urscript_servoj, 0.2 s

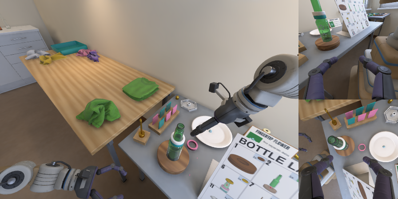R joints 129 31 -105 120 -60 17 -124, 378 -124 262, 18 29 -94, 64 -76 -11, 77, tips 0 -47 146, 0 47 147. L joints 9 70 -58 125 -14 15 119, 219 137 77, 16 -93 -34, -99 -17 0, 55, tips 0 36 146, 0 -36 147. Torso joints 407. Base. Head 10 40. Camera 112 16 585, 75 13 -64, 17 -99 0
servoj([2.2470, 0.5354, -1.8405, 2.0989, -1.0417, 0.2884, -2.1557]) # right
rq_move(98) # right
set_thumb([0.000, -0.047, 0.146]) # right
set_index([0.000, 0.047, 0.147]) # right
servoj([0.1501, 1.2273, -1.0207, 2.1802, -0.2435, 0.2665, 2.0703]) # left
rq_move(143) # left
set_thumb([0.000, 0.036, 0.146]) # left
set_index([0.000, -0.036, 0.147]) # left
set_torso([0.407])
set_base([0.000, 0.000, 0.0000])
set_head([0.1731, 0.6976])

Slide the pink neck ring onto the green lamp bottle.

servoj([2.2395, 0.4185, -1.9420, 1.8579, -1.1284, 0.3946, -2.0727]) # right
rq_move(97) # right
set_thumb([0.000, -0.048, 0.146]) # right
set_index([0.000, 0.047, 0.146]) # right
